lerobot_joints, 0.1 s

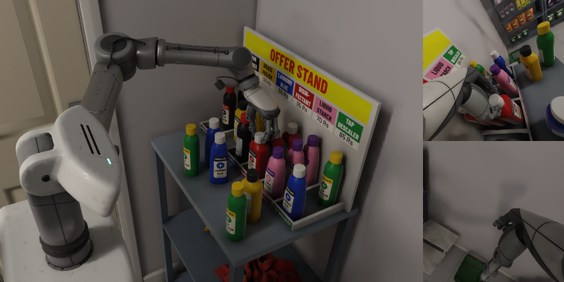R joints 16 127 15 104 120 -74 26, 489 -464 436, 0 0 -100, 100 0 0, 104, tips 9 -10 133, 25 112 135, 7 113 135, -11 113 131. L joints 97 83 -93 92 137 -59 -51, 638 365 157, 0 -1 -100, -36 93 -1, 22, tips 15 -31 134, 27 -70 136, 7 -68 135, -11 -47 60. Torso joints 654. Base. Camera 68 -439 826, 37 73 -58, 89 -45 0
{"right_j1.pos": 16.0, "right_j2.pos": 127.1, "right_j3.pos": 15.4, "right_j4.pos": 103.9, "right_j5.pos": 119.7, "right_j6.pos": -74.0, "right_j7.pos": 26.0, "right_grip.pos": 100, "right_thumb_x.pos": 8.8, "right_thumb_y.pos": -10.0, "right_thumb_z.pos": 133.1, "right_index_x.pos": 24.9, "right_index_y.pos": 112.2, "right_index_z.pos": 134.9, "right_middle_x.pos": 6.5, "right_middle_y.pos": 112.7, "right_middle_z.pos": 135.3, "right_ring_x.pos": -11.4, "right_ring_y.pos": 113.1, "right_ring_z.pos": 131.3, "left_j1.pos": 97.3, "left_j2.pos": 82.5, "left_j3.pos": -92.7, "left_j4.pos": 92.3, "left_j5.pos": 136.8, "left_j6.pos": -59.4, "left_j7.pos": -50.9, "left_grip.pos": 21, "left_thumb_x.pos": 15.4, "left_thumb_y.pos": -31.1, "left_thumb_z.pos": 134.0, "left_index_x.pos": 26.9, "left_index_y.pos": -69.9, "left_index_z.pos": 135.8, "left_middle_x.pos": 6.8, "left_middle_y.pos": -68.1, "left_middle_z.pos": 134.9, "left_ring_x.pos": -10.7, "left_ring_y.pos": -46.6, "left_ring_z.pos": 60.3, "t1.pos": 653.8, "forward.pos": 0.0, "left.pos": 0.0, "turn_left.pos": 0.0}

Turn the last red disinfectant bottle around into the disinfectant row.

{"right_j1.pos": 16.2, "right_j2.pos": 127.0, "right_j3.pos": 15.3, "right_j4.pos": 103.9, "right_j5.pos": 119.6, "right_j6.pos": -74.1, "right_j7.pos": 26.0, "right_grip.pos": 100, "right_thumb_x.pos": 8.8, "right_thumb_y.pos": -9.9, "right_thumb_z.pos": 133.1, "right_index_x.pos": 24.9, "right_index_y.pos": 112.2, "right_index_z.pos": 134.9, "right_middle_x.pos": 6.5, "right_middle_y.pos": 112.7, "right_middle_z.pos": 135.4, "right_ring_x.pos": -11.4, "right_ring_y.pos": 113.0, "right_ring_z.pos": 131.4, "left_j1.pos": 97.5, "left_j2.pos": 82.6, "left_j3.pos": -92.7, "left_j4.pos": 92.4, "left_j5.pos": 136.8, "left_j6.pos": -59.5, "left_j7.pos": -50.7, "left_grip.pos": 6, "left_thumb_x.pos": 15.4, "left_thumb_y.pos": -55.2, "left_thumb_z.pos": 125.5, "left_index_x.pos": 23.0, "left_index_y.pos": -54.7, "left_index_z.pos": 130.7, "left_middle_x.pos": 7.0, "left_middle_y.pos": -58.9, "left_middle_z.pos": 130.9, "left_ring_x.pos": -10.7, "left_ring_y.pos": -46.0, "left_ring_z.pos": 60.4, "t1.pos": 653.9, "forward.pos": -0.1, "left.pos": -0.1, "turn_left.pos": 0.0}
